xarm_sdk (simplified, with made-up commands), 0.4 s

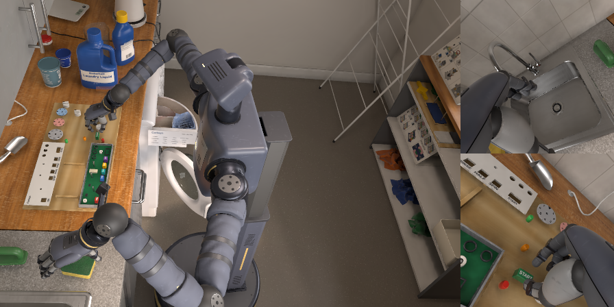R 480 -366 56, 0 0 -100, 99 -12 0, 10, tips 15 29 124, 15 65 126, 6 44 74, -10 40 66, -22 39 60. L 489 388 402, 0 0 -100, -100 0 0, 96, tips 15 12 123, 21 -106 124, 4 -106 125, -13 -107 122, -28 -104 102. Base. Camera 323 920 1431, -21 -62 -76, -98 17 13
right.set_servo_cartesian([480.5, -366.4, 55.5, -179.9, -0.1, 83.1])
right.set_gripper_position(88)
right.move_thumb(15.1, 29.2, 124.2)
right.move_index(14.9, 64.5, 125.8)
right.move_middle(6.5, 43.6, 74.3)
right.move_ring(-9.6, 40.1, 65.6)
right.move_little(-21.7, 39.0, 59.5)
left.set_servo_cartesian([488.7, 387.8, 402.4, 180.0, 0.0, -89.9])
left.set_gripper_position(850)
left.move_thumb(15.1, 12.0, 123.1)
left.move_index(21.1, -105.7, 124.2)
left.move_middle(4.0, -106.2, 125.3)
left.move_ring(-12.5, -106.9, 121.5)
left.move_little(-28.1, -104.4, 102.2)
base.move(0.0, 0.0, 0.0)

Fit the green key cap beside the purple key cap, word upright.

right.set_servo_cartesian([481.4, -366.3, 32.9, -180.1, 0.2, 82.8])
right.set_gripper_position(89)
right.move_thumb(15.0, 29.0, 124.3)
right.move_index(14.6, 64.7, 125.7)
right.move_middle(6.4, 43.5, 73.6)
right.move_ring(-9.6, 40.1, 65.7)
right.move_little(-21.5, 39.0, 59.6)
left.set_servo_cartesian([489.1, 387.7, 402.3, 180.0, 0.0, -89.9])
